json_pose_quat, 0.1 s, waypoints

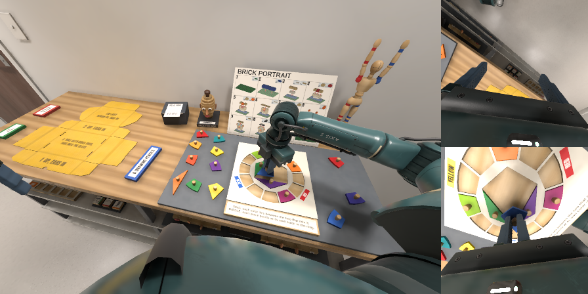R 412 -264 81, -1 0 -100, -98 -20 1, 11. L 376 384 242, 0 0 -100, 0 100 0, 110. Base. Camera 109 -19 534, 69 -17 -71, -24 -97 0
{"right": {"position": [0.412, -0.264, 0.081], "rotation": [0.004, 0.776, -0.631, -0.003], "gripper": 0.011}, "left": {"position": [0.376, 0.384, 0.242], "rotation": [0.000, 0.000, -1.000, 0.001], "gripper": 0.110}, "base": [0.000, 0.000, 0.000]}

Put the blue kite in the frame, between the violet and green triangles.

{"right": {"position": [0.415, -0.261, 0.065], "rotation": [0.003, 0.763, -0.646, -0.003], "gripper": 0.000}, "left": {"position": [0.375, 0.383, 0.242]}}
